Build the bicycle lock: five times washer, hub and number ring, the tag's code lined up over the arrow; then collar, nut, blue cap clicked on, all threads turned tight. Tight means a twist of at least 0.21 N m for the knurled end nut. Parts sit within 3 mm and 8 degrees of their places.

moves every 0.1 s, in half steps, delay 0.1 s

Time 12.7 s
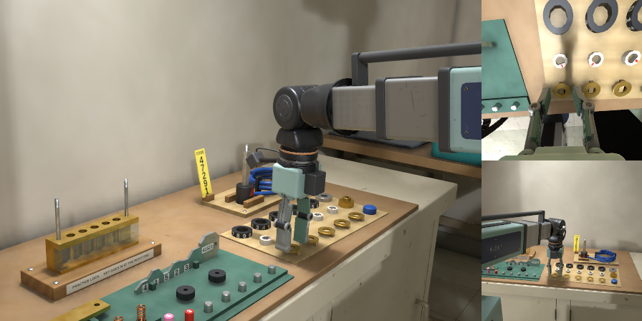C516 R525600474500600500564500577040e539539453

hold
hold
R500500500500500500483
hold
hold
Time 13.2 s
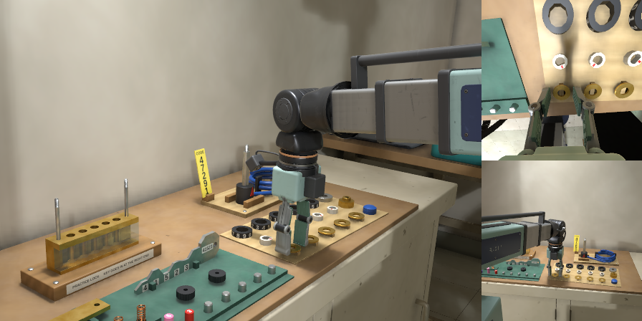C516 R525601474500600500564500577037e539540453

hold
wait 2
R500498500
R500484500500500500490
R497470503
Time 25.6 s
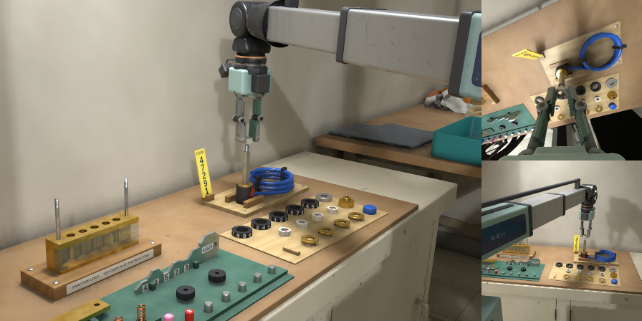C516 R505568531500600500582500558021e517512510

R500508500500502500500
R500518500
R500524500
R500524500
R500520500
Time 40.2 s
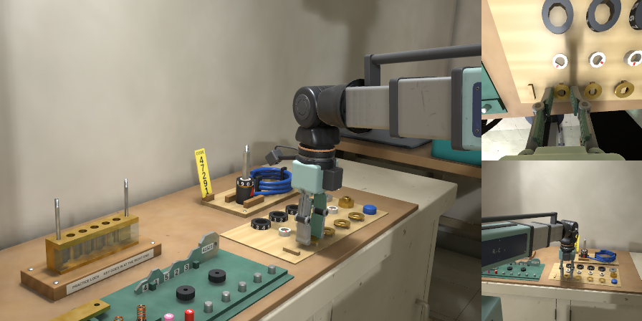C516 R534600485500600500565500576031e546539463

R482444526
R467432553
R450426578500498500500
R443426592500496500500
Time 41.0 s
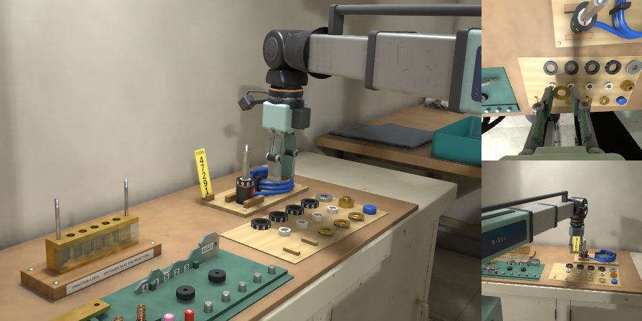C516 R518576510500600499562500579031e530519488

R437438600500496500500
R439442598
R448458584
R462478563
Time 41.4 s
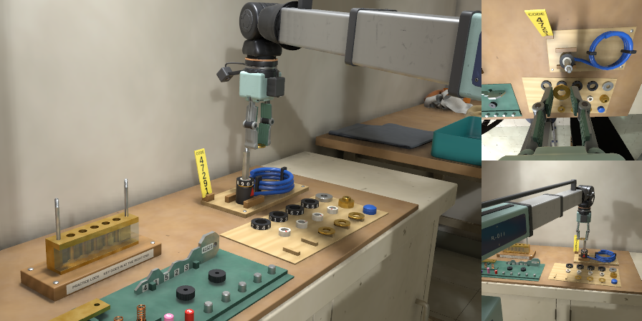C516 R508566527501600499560500580031e520510506

R479498536
R490508514503500501500
R497512503
R500512500
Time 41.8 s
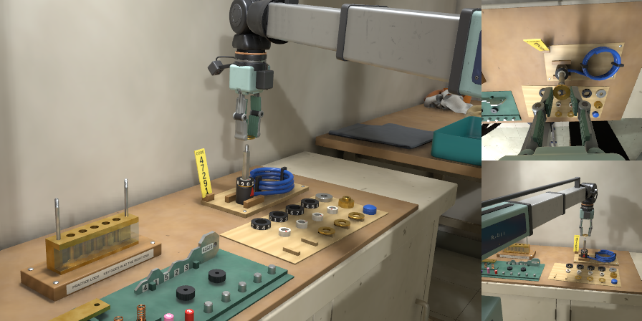C516 R505567531500600500560500580031e517511510

hold
hold
hold
R500506500499500503500
R500512500498500505500
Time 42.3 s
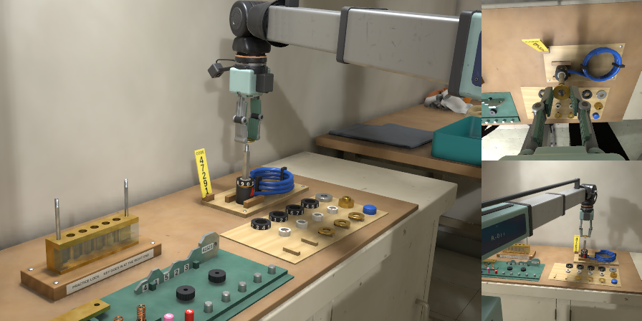C516 R505568531500600500560500580031e517511510

R500520500
R500526500
R500526500
R500520500
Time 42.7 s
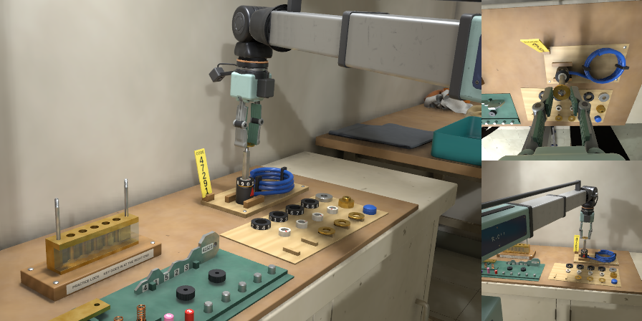C516 R505571531498600499560502580031e518515510

R500514500
R500510500
hold
hold
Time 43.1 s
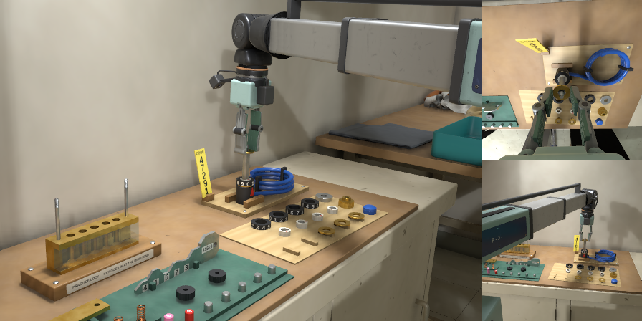C516 R505574531498600499560502580031e518517510

hold
R500510500
R500524500501500497500
R500546500
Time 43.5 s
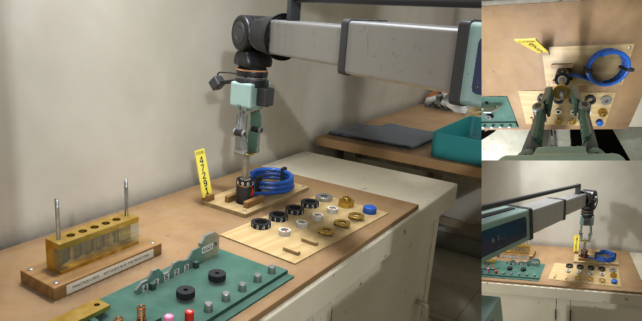C516 R505576531498600499560502580031e518519510

R500560500500500496500
R500558500
R498548501
R500532500
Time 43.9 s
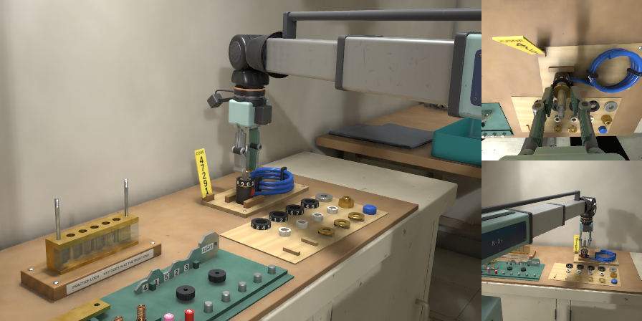C516 R505585531500600500560500580031e517527510

R500520500
R500510500
hold
hold
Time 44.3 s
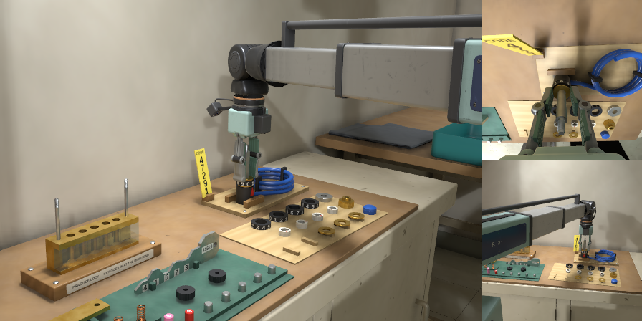C516 R505588531500600500560500580031e517529510

hold
R500500500500500500510
R500500500500500500509
hold
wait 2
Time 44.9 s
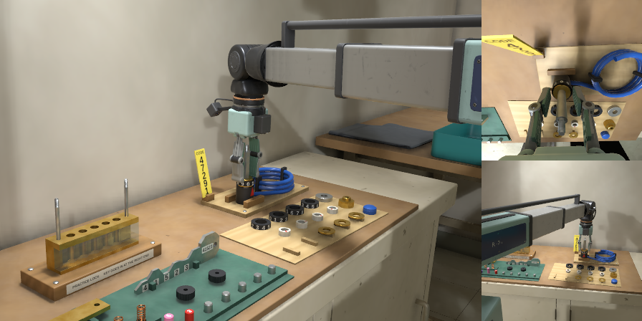C516 R505588531500600500560500580040e517530510

hold
R503496497
R510488492
R525484476500504500500
R544488453500510500500
R554498428500518500500
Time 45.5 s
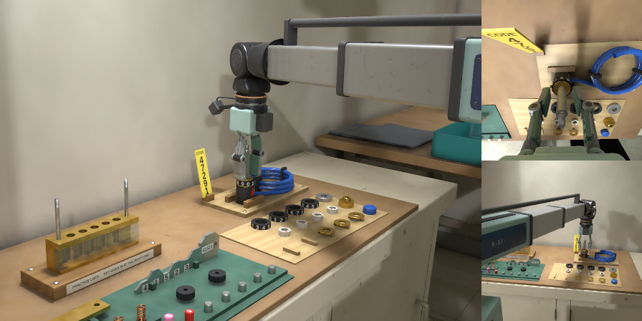C516 R507586529500600500561500579040e521528506

R553510407500528500500
R547518397500536500500
R541526393500540500500
R538530396500536500500
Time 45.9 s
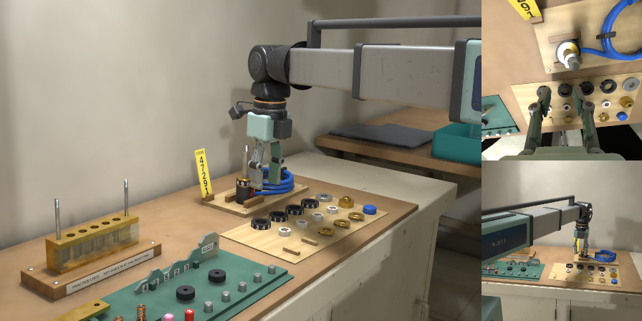C516 R516588513500600500574500567040e530530489

R536534401500526500500
R529534419500516500500
R521534441
R511526466
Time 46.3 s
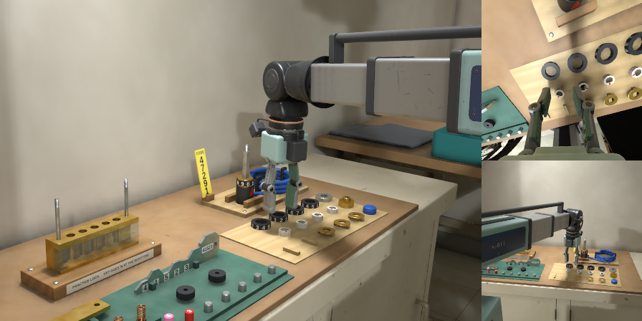C516 R522594496500600500584500555040e536535474

hold
hold
hold
hold
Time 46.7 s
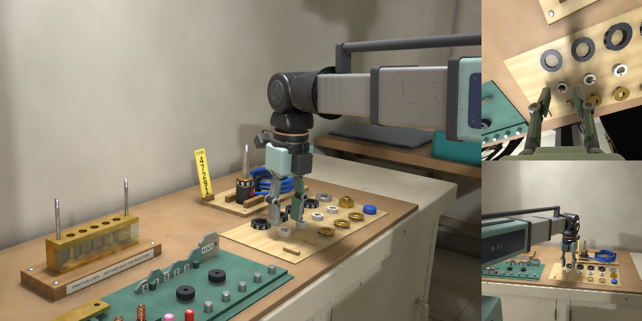C516 R523596494500600500584500555040e536536472

R502512499
R502524499
R500530500
R500526500
R500516500
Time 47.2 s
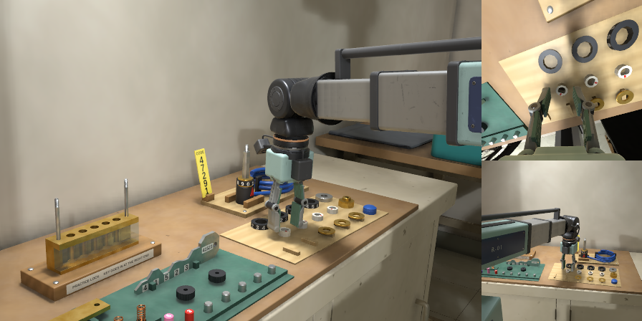C516 R523600493500600500584500555040e536540472

R500508500
hold
hold
R500500500500502500473
hold
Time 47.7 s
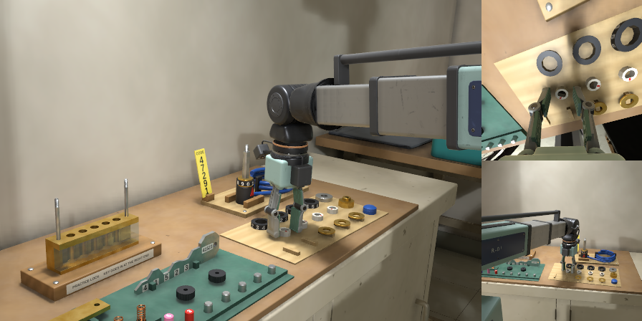C516 R523602493500600500584500555040e536541472

hold
hold
hold
hold
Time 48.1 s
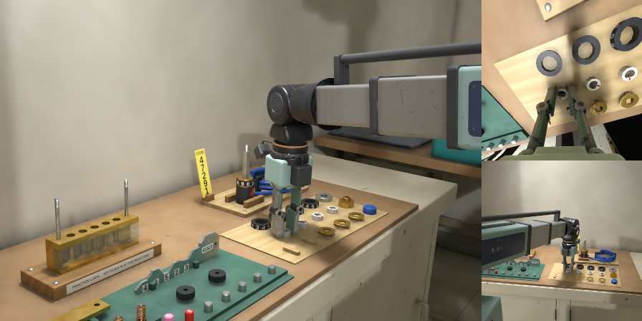C516 R523602493500600500584500554021e536541472

R500498500
R500488500
R499472503500498500500
R491450516500494500500
R483434534500488500500
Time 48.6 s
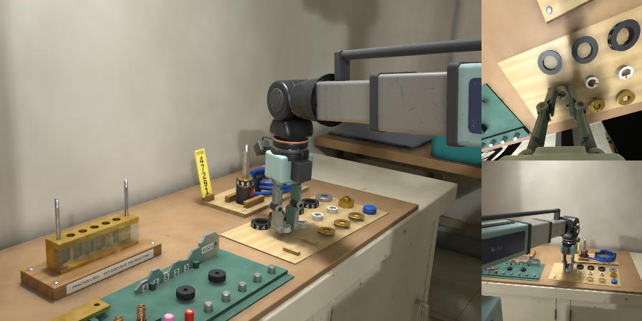C516 R523599494500600500584500555021e536539472

R472424557499476498500
R465422571500460500500
R460424581500446500500
R459424584500438500500
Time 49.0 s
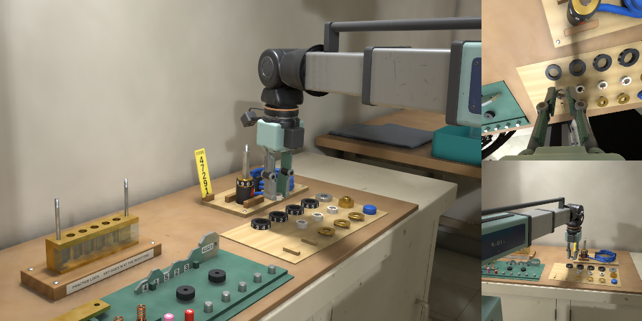C516 R518586504500600500573500568021e532529481

R459426584500438500500
R459428584500440500500
R459432584500452500500
R459440584500466500500
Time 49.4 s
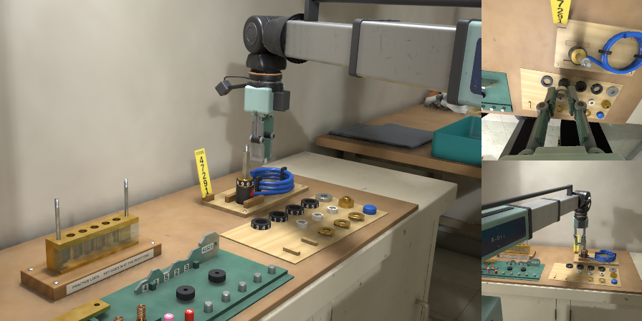C516 R510571520500600500540500592021e522514499

R465458571500482500500
R475480554
R486500531
R494510513
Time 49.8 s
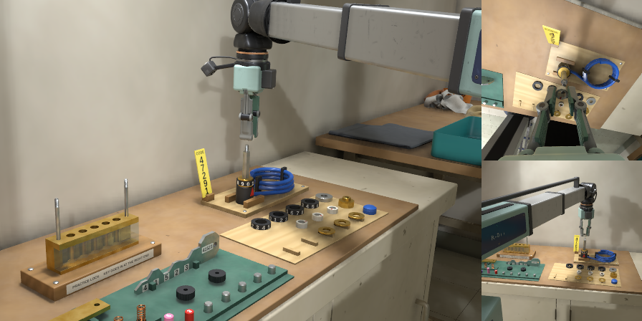C516 R505566531500600499533500595021e518510508

R499514503
R500512500
hold
hold
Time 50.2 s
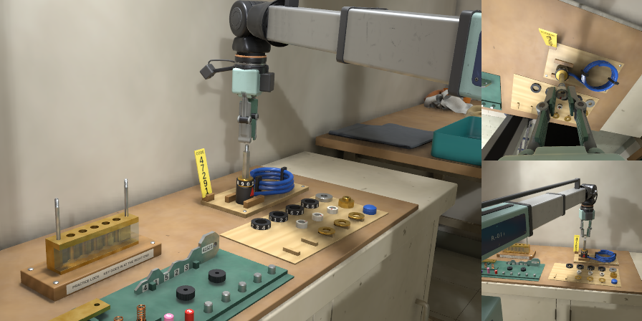C516 R505568531500600500533500595021e517512510

hold
R500508500499500503500
R500518500497500503500
R500524500497500503500
R500524500
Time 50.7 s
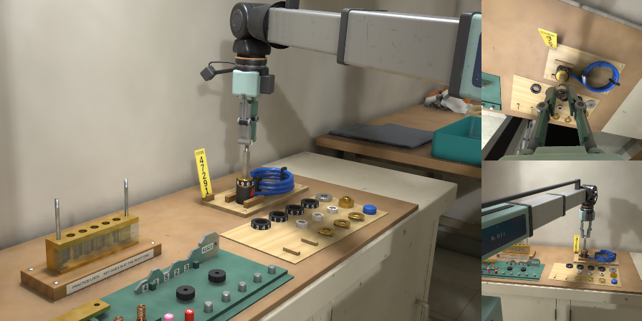C516 R505570531499600499533502595021e518514511

R500518500
R500514500
hold
R500504500
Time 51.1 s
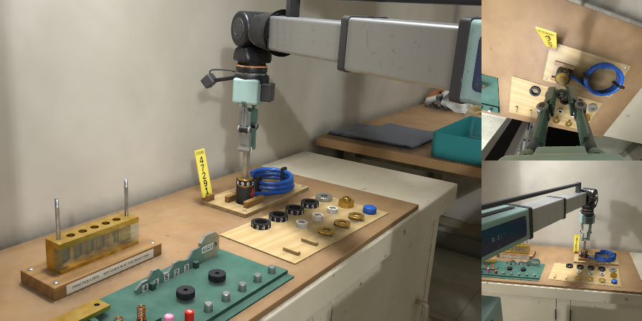C516 R505573532498600498533502595021e518516511

hold
hold
R500510500
R500524500502500499500
R500544500503500497500
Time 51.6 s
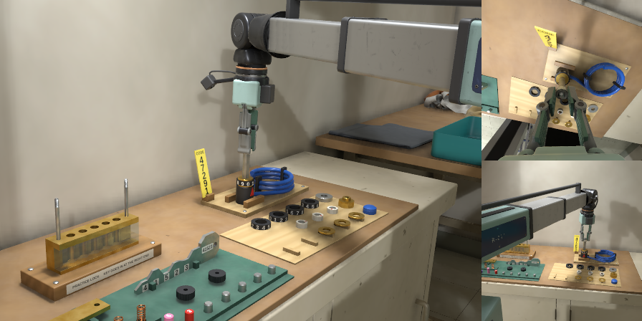C516 R505574531498600498533502595021e518518511

R500558500
R500556500
R500546500
R500532500
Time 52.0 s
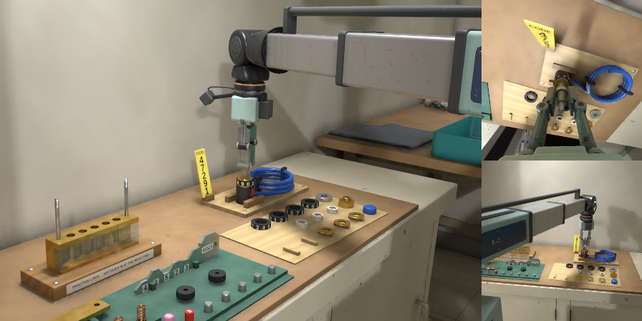C516 R505583532500600500533500595021e517526510

R500520500
R500510500
hold
hold
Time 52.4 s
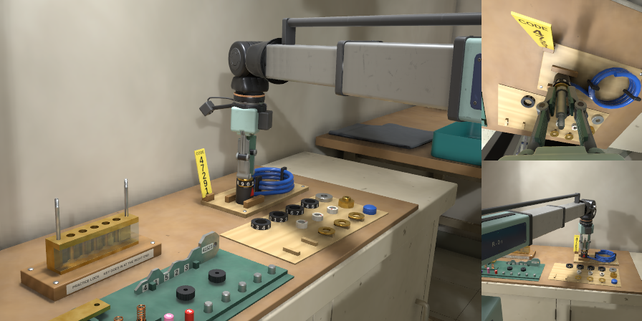C516 R505587532500600500533500595021e517528510

R500502500500500500524
hold
hold
hold
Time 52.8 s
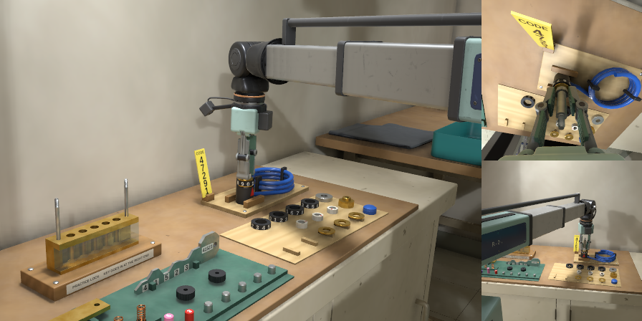C516 R505587531500600500533500595043e517528510

hold
hold
R500492500
R504478499
R520468490500488500500
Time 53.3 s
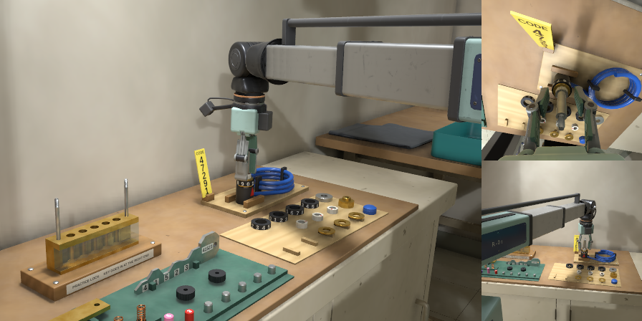C516 R505586531500600500533500595045e517527510

R552468478500468500500
R566484460500446500500
R558506440500426500500
R531528424500412500500
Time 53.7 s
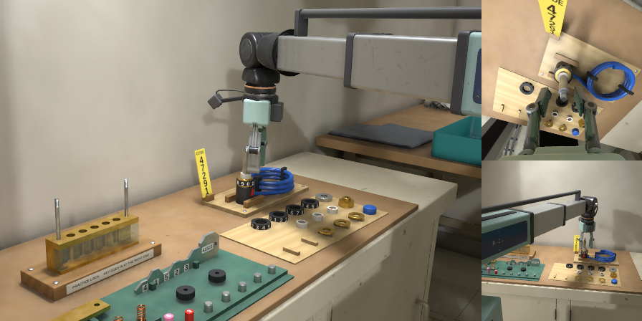C516 R512582528500600500517500599045e524524507

R508542418500406500500
R492548416500414500500
R485554414500428500500
R486552424500452500500
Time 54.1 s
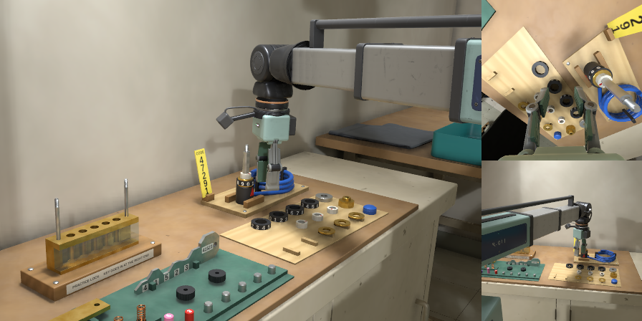C516 R515588514500600500464500593045e528529493

R489544442500474500500
R493532464
hold
hold
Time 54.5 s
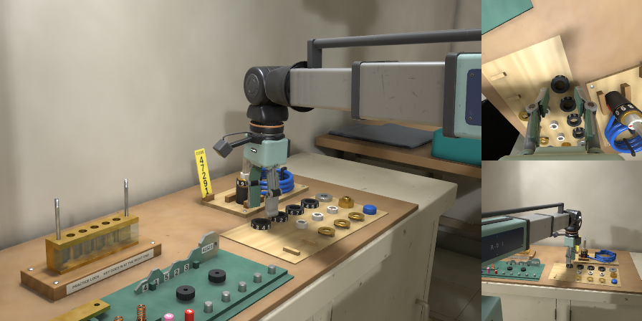C516 R513596503500600500444500583045e526536482

hold
R498512501
R500522500
R500530500
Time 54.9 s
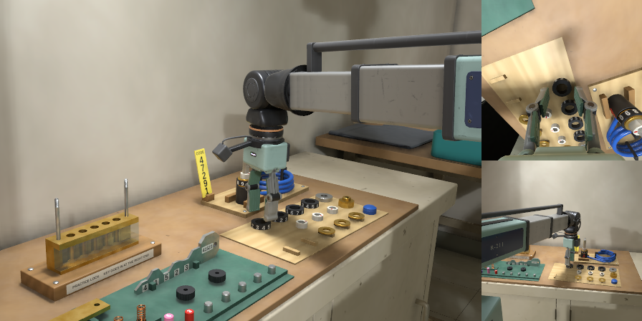C516 R513598503500600500444500583045e526538482

R500528500
R500518500
hold
hold
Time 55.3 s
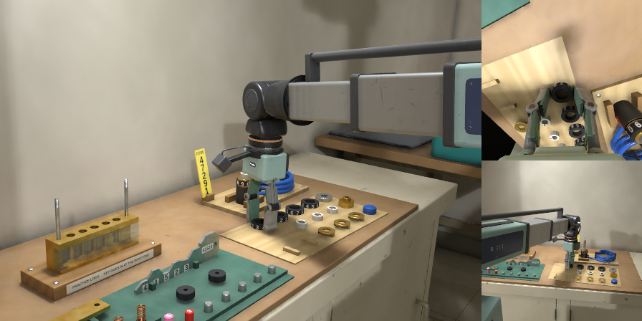C516 R513602502500600500444500583045e526541482

hold
R500500500500500500484
hold
hold
hold
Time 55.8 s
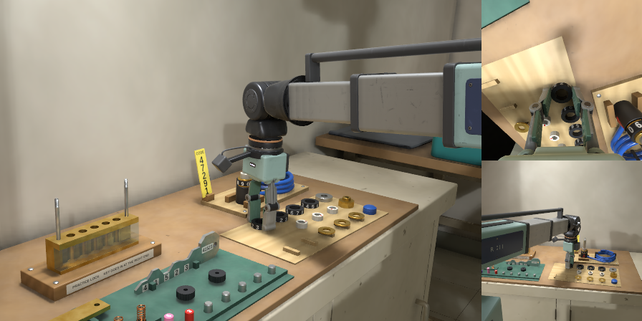C516 R513602502500600500444500583037e526541482

R500492500
R500478500
R498458507500512500490
R494440519500536500500
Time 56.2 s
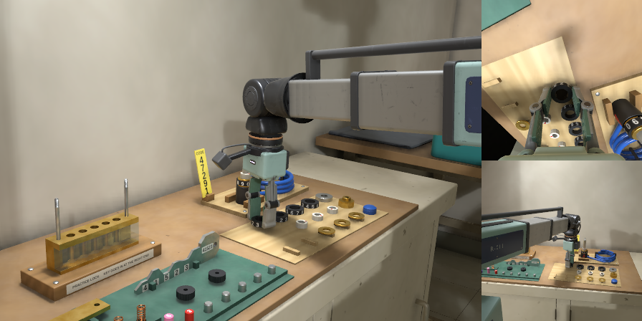C516 R513599503500600500446500584037e526538482

R492434531500564500500
R490440536500586500500
R491450533500598500500
R492458531500604500500
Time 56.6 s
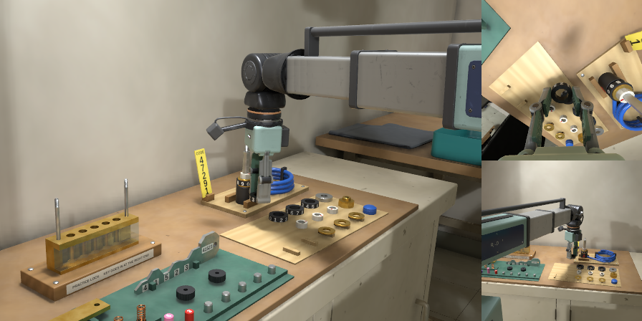C516 R511588508500600500489500599037e524529487

R493464528499606498500
R493466526500606500500
R491468527500606500500
R493468526500606500500
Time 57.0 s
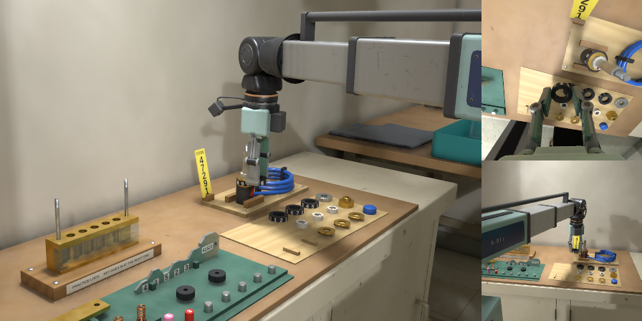C516 R510582513500600500551500586037e523524492

R493468526500606500500
R492468529500606500500
R492466529500606500500
R490464531500606500500
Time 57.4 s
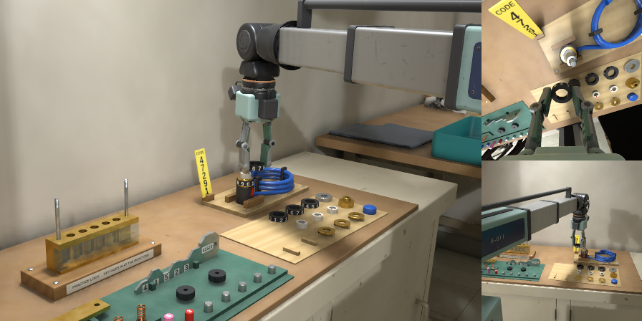C516 R508576518500600500593500537037e521519497

R489458538500602500500
R486450548500598500500
R484454555500578500500
R486468554500548500500
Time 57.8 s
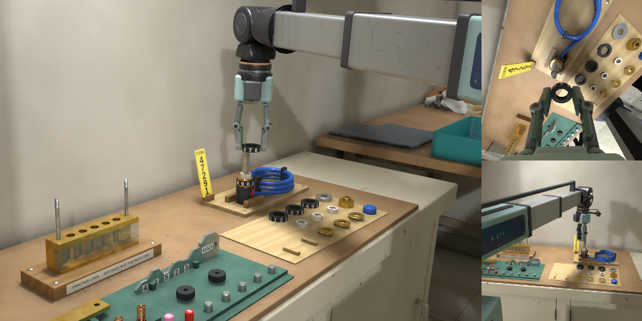C516 R506568526500600500598500479037e519511505

R488490543
R494504524
R499512509
R501512502
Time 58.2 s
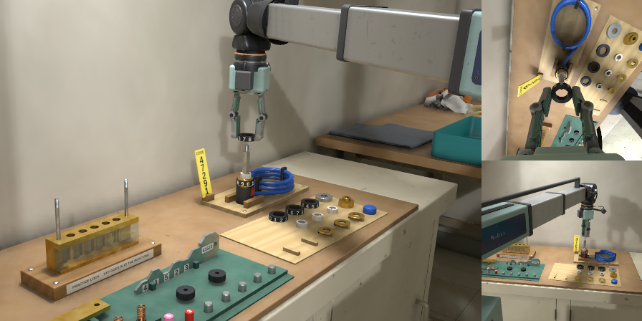C516 R505567531500600500596500470037e517511510

hold
R500504500
hold
hold
hold
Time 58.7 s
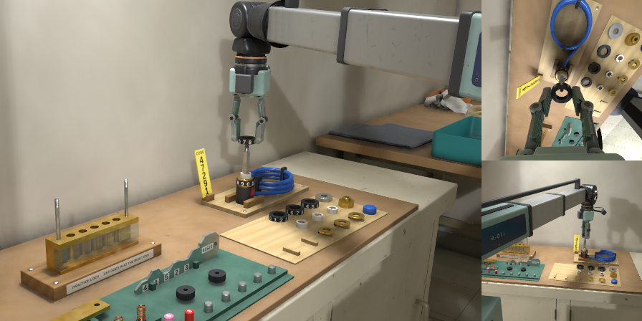C516 R505568532500600500596500471037e517512510

R500510500
R500520500498502501500
R500540500
R500554500
R500560500
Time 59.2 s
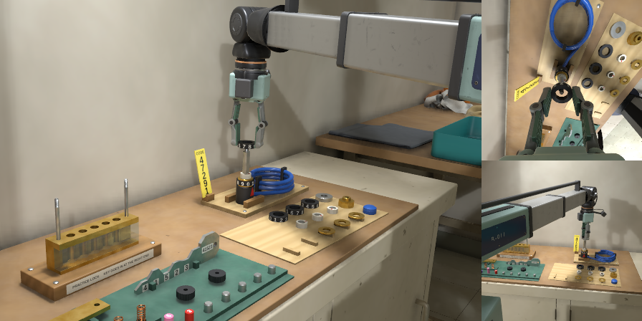C516 R505573532500600499595500470037e517517510

R500558500
R500548500
R500536500
R500524500
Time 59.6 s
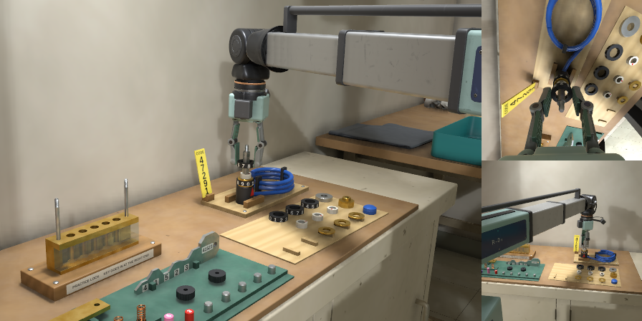C516 R505582532500600499595500470037e517525510

R500516500
hold
hold
hold
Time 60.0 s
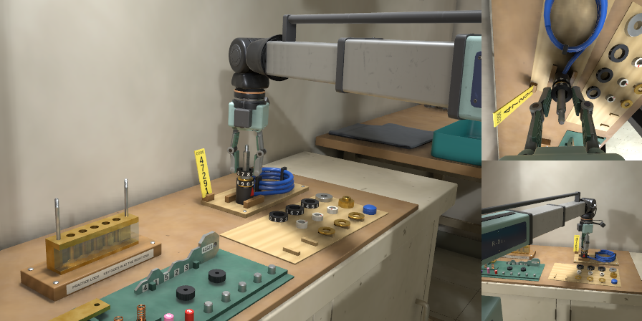C516 R505585532500600499595500470037e517527510

R500506500
R500512500502500499500
R500512500
R500510500
hold
